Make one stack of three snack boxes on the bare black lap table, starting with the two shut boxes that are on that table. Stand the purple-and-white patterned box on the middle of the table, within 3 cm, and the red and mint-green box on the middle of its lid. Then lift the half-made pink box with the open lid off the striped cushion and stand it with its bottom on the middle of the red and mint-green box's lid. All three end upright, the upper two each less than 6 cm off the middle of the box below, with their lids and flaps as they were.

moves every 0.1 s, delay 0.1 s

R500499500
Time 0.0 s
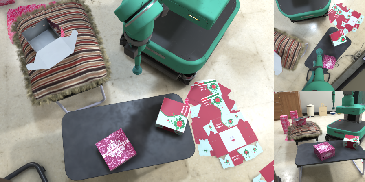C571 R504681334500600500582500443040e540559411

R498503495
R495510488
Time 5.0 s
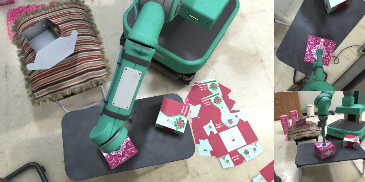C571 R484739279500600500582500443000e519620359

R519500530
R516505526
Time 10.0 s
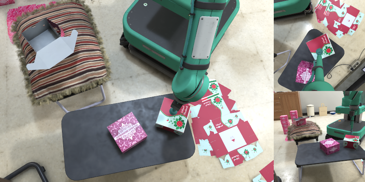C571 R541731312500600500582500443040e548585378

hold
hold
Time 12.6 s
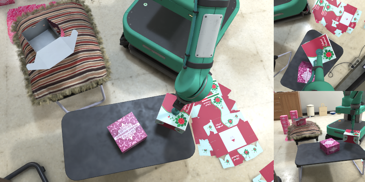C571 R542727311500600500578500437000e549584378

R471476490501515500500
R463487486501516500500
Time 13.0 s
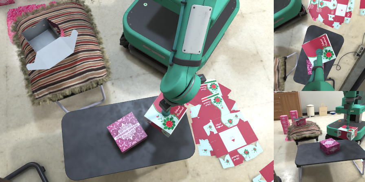C571 R529717306500600501561500421000e544581380

R458500485499517501500
R458500485500515501500
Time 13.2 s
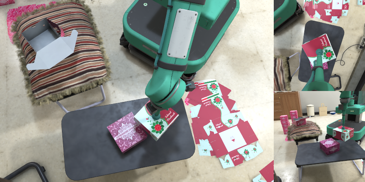C571 R522718303501600500553500415000e539583378

R458500485500514501500
R459502486500512501500
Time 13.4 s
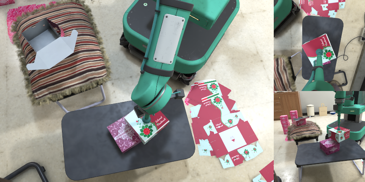C571 R513718300501600500542500409000e535587375

R462504486499508500500
R469508489499505500500
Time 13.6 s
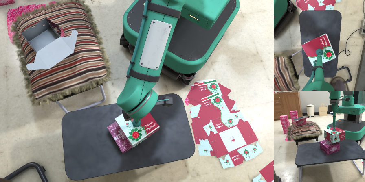C571 R501718296500600501532501405000e530590373

R478510492
R488509496
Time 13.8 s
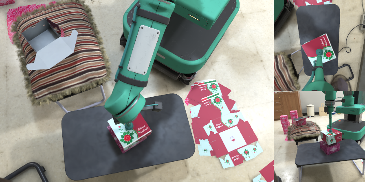C571 R495720294501600500529500404000e526594371

R495504498
hold
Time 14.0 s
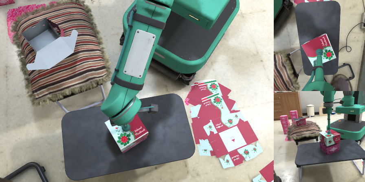C571 R493722293501600500529500404000e525597370

hold
hold
R500503500
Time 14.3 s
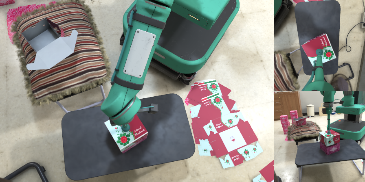C571 R493722293500600500529500404000e525597370

R500506500
R500506500
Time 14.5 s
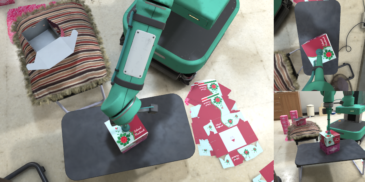C571 R493723293500600500529500404000e525597370

R500504500
R500503500
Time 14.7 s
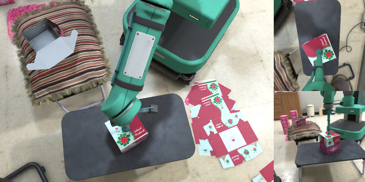C571 R493724293500600500529500404000e525598369

R500502500500500500530
hold
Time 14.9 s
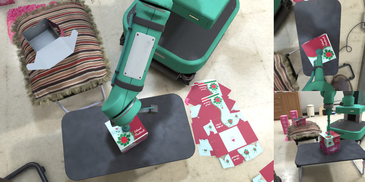C571 R493725293500600500529500404000e525598369

hold
hold
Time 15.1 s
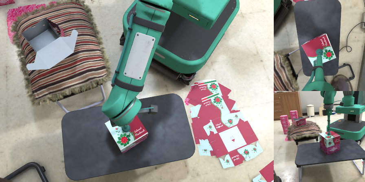C571 R493725293500600500529500404040e525598369

hold
hold
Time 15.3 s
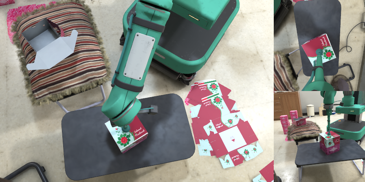C571 R493725293500600500529500404040e525598369

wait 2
R498489502
R494478506
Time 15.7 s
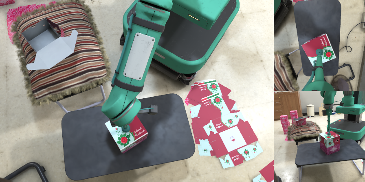C571 R493725293500600500529500404040e525598369

R485470517
R475470528
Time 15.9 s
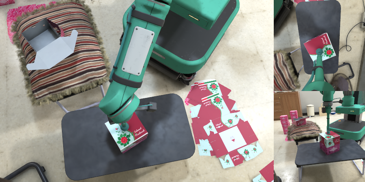C571 R491719295500600500529500404040e525595371

R469473534
R466478537
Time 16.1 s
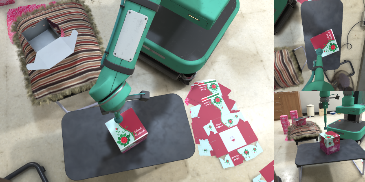C571 R485713302500600499529499404040e523590376

R465480538
R465481538
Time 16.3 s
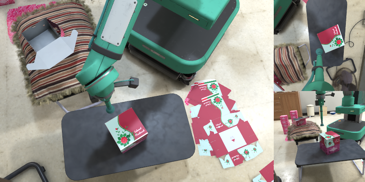C571 R477708310500600499529499404040e520585381

R465481538
R464481538
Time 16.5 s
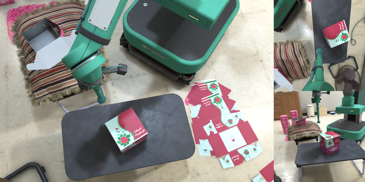C571 R469704318501600499529499404040e518582387

R464481539
R465482539
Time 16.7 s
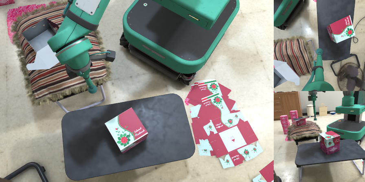C571 R461701327501600499529499404040e515579392

R465483539
R465485539
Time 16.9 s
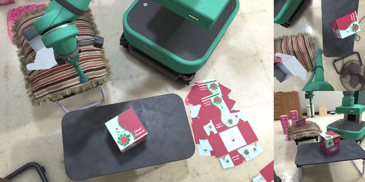C571 R454697335500600499529499404040e513576397

R464487539
R463490539
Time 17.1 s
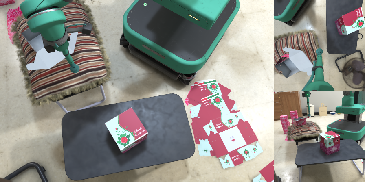C571 R446694344500600499529499404040e510575401

R463494540
R463497540
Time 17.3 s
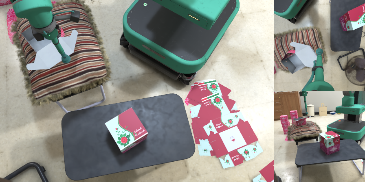C571 R437692352501600499529499404040e507574405

R463499540
R463501540
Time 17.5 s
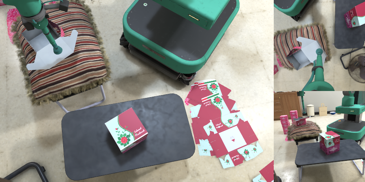C571 R429692361501600499529499404040e503575409

R463505540
R464508540
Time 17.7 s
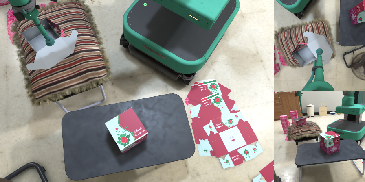C571 R423692368501600499529499404040e499576412

R465512538
R468516534
